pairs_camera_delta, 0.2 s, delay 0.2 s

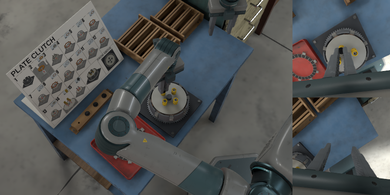R 284 -258 1424, 0 44 90, 99 -10 5, 60. L 65 -33 1406, 0 44 90, 87 -44 22, 11. Camera 2140, 0 -44 -90

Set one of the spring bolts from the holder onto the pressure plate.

R: position x=+0 y=+0 z=+0 rotation rx=+0.0 ry=+0.1 rz=+0.0 | L: position x=+0 y=+1 z=+1 rotation rx=-0.3 ry=+24.5 rz=+49.5 grip=-3
